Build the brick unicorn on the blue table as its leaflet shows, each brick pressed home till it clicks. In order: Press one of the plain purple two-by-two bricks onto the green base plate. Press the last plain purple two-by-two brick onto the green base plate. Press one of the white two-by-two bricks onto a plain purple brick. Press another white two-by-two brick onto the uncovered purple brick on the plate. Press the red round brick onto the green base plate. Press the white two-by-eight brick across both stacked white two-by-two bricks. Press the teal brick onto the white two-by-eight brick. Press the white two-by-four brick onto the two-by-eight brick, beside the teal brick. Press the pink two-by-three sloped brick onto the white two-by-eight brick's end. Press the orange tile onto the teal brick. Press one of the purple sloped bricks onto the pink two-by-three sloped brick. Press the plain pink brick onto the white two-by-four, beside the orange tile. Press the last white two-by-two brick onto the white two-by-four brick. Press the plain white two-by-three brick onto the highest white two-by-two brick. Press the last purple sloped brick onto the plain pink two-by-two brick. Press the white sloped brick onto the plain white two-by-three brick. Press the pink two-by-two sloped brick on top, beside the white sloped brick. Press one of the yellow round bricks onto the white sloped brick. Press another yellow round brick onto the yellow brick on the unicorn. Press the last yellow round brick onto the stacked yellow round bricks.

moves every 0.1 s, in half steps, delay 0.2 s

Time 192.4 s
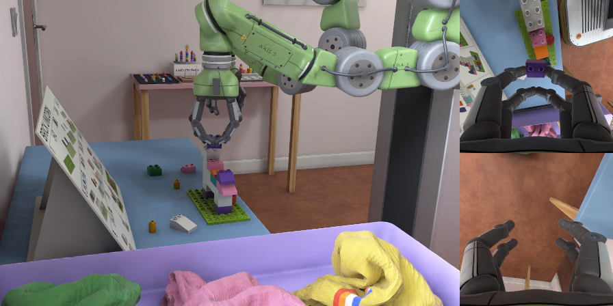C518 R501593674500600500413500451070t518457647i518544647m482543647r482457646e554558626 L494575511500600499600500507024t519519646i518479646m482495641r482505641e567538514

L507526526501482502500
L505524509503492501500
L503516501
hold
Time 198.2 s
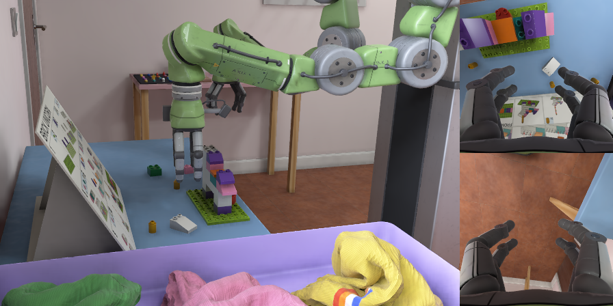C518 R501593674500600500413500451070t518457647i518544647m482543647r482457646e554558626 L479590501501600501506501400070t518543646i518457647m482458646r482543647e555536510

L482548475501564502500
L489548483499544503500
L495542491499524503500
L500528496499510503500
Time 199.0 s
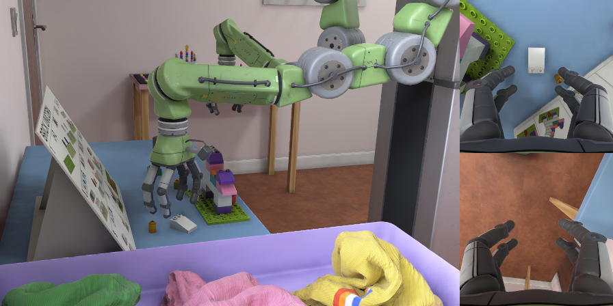C518 R501593674500600500413500451070t518457647i518544647m482543647r482457646e554558626 L473605494500600500444500417069t518543646i518457647m482458646r482543647e549538507

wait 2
L502500499t500494500i500506500m500506500r500495500
L502504499t500489500i500511500m500511500r500489500
L500506500500498500500t500488500i500512500m500512500r500488500
L500510500t500499500i500502500m500502500r500498500
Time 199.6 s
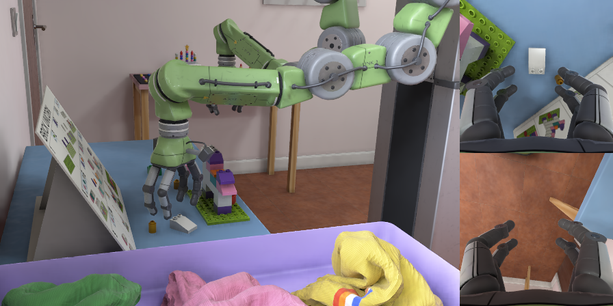C518 R501593674500600500413500451070t518457647i518544647m482543647r482457646e554558626 L473606494500600500445500417067t518541646i518458647m482459646r482542647e549538507

L503512501t500491498i500513497m500513497r500487497
L503514501t500498500i500503500m500502500r500497500
L502516499r500499500
L502518499t500490498i500515496m500515497r500484496
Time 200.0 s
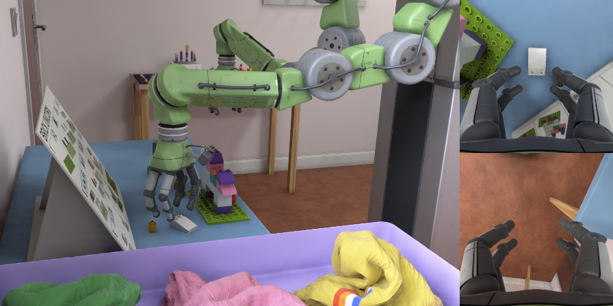C518 R501593674500600500413500451070t518457647i518544647m482543647r482457646e554558626 L473609494500600500445500416046t518531646i518469646m482469646r482531646e549539507

L502514499t500499500i500501500m500501500r500499500
L502508499t500494499i500509498m500509498r500491498
Lt500505502i500493502m500493502r500508502
hold
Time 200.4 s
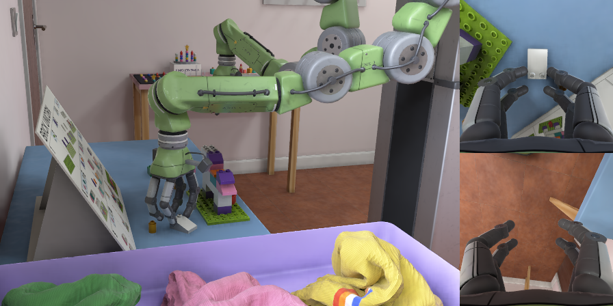C518 R501593674500600500413500451070t518457647i518544647m482543647r482457646e554558626 L473612494500600500445500416029t518524645i518479645m482479645r482520645e549540507

L502500499t500504501i500493502
Lt500501500i500497501
Lt500496500i500503500m500503500r500497500
L504500498t500490500i500509500m500509500r500491500
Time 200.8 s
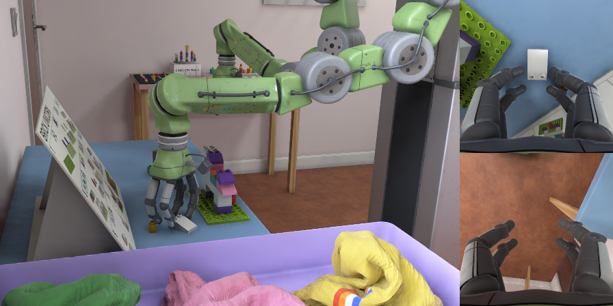C518 R501593674500600500413500451070t518457647i518544647m482543647r482457646e554558626 L473613494500600500445500416038t518528647i518473646m482474646r482526646e549540507

L504502498t500488500i500513500m500512500r500488500
Lt500489500i500512500m500511500r500488500
L503500501t500490496i500516494m500512495r500488495
Lt500479490i500532484m500524487r500476487
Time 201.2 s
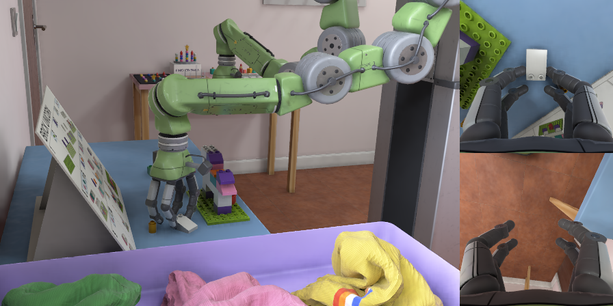C518 R501593674500600500413500451070t518457647i518544647m482543647r482457646e554558626 L473613494500600500445500416028t518521647i518477647m482480647r482520647e549540507

L503500501t500471484i500542475m500531480r500470480
L502486499t500471484m500523485r500477485
L502468499500498500500t500467483i500544474m500525484r500475485
L502442504500492500500
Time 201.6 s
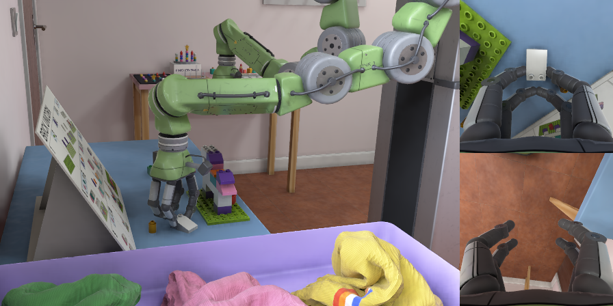C518 R501593674500600500413500451070t518457647i518544647m482543647r482457646e554558626 L473613494500600500445500416025t518520647i518479647m482495641r482505640e549540507

L503422510500484500500t500468484
L502416521500466500500
L501422536500448500500
L503432544502436499500
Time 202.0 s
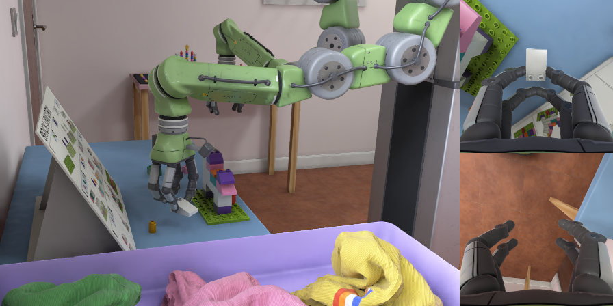C518 R501593674500600500413500451070t518457647i518544647m482543647r482457646e554558626 L473602495500600500451500413024t518519646i518479647m482495641r482505641e550538508

L506444545502430499500
L507454544501428497500
L509464543501428497500
L513468541500428500500
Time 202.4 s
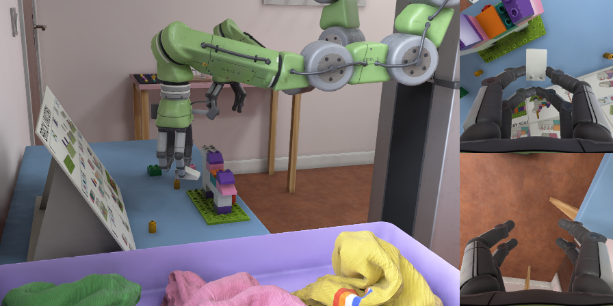C518 R501593674500600500413500451070t518457647i518544647m482543647r482457646e554558626 L473588504499600500493500400024t518519646i518479647m482495641r482505641e550535511

L515472542500426500500
L519476540500426500500e508500516
L521478539502426499500e510500515
L524482537502426499500
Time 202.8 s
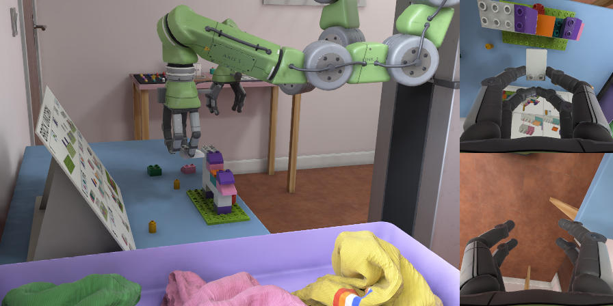C518 R501593674500600500413500451070t518457647i518544647m482543647r482457646e554558626 L476581513500600500546500411024t518519646i518479647m482495641r482505641e551535515

L526482536500426500500
L529486532500428500500e519502515
L531490533502428499500
L535492531502426499500
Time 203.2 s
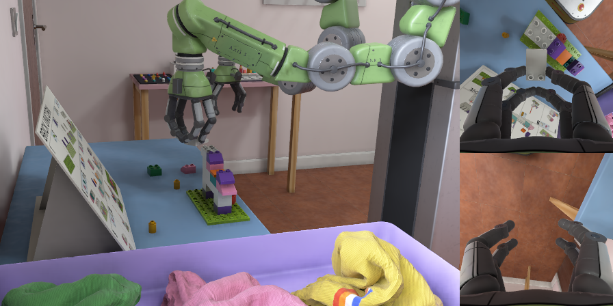C518 R501593674500600500413500451070t518457647i518544647m482543647r482457646e554558626 L479577520500600500582500443024t518519646i518479647m482495641r482505641e554536519

L537496530500428500500
L534500525500434500500
L529508521500444500500
L523516513502462499500
